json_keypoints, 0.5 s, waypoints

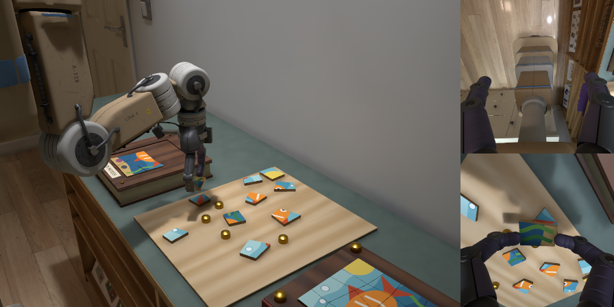R 33 -521 65, -1 0 -100, 74 -68 -1, 41, tips 0 -29 131, 0 29 131. L 282 -30 330, 0 0 -100, 0 -100 0, 126, tips 0 75 146, 0 -74 147. Base. Camera -726 -132 551, 76 -48 -44, -55 -84 -3
{"right": {"points": [34.4, -521.3, 185.4, 10.8, -500.5, 65.6, 55.9, -541.9, 65.2], "thumb": [0.0, -28.5, 130.6], "index": [0.0, 29.3, 131.0]}, "left": {"points": [282.5, -30.6, 449.7, 282.3, -103.5, 329.6, 282.3, 42.6, 329.8], "thumb": [0.0, 74.6, 146.0], "index": [0.0, -74.0, 146.6]}, "base": [0.0, 0.0, 0.000]}

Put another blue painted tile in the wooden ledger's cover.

{"right": {"points": [110.2, -517.6, 188.7, 86.6, -514.3, 68.8, 132.9, -520.2, 68.6], "thumb": [0.0, -19.7, 127.4], "index": [0.0, 15.2, 125.0]}, "left": {"points": [282.5, -30.7, 449.7, 282.2, -103.6, 329.6, 282.2, 42.5, 329.8]}}
